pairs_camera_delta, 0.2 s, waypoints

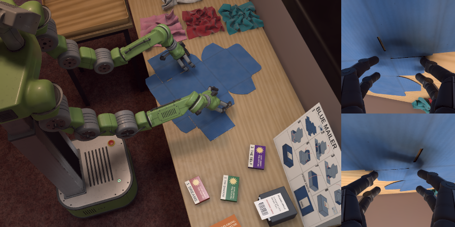R 239 -69 1878, 56 -8 83, -63 -69 35, 76, tips 18 -46 147, 18 46 146, -18 46 146, -18 -46 147. L 88 -266 2008, 53 42 74, -27 -74 61, 80, tips 18 50 146, 18 -45 147, -18 -45 147, -18 45 147. Base. Camera 2398, -9 -50 -86

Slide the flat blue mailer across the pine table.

R: position x=-15 y=+25 z=-7 rotation rx=-0.4 ry=-1.9 rz=+5.6 grip=-1 thumb thumb_x=+1 thumb_y=+0 thumb_z=+0 index index_x=+0 index_y=+0 index_z=+0 middle middle_x=+0 middle_y=+0 middle_z=+0 ring ring_x=+0 ring_y=+0 ring_z=+0 | L: position x=+11 y=+22 z=-9 rotation rx=-0.5 ry=+3.6 rz=+5.3 grip=-13 thumb thumb_x=+1 thumb_y=-7 thumb_z=+0 index index_x=+0 index_y=+0 index_z=+0 middle middle_x=+0 middle_y=+0 middle_z=+0 ring ring_x=+0 ring_y=+0 ring_z=+0
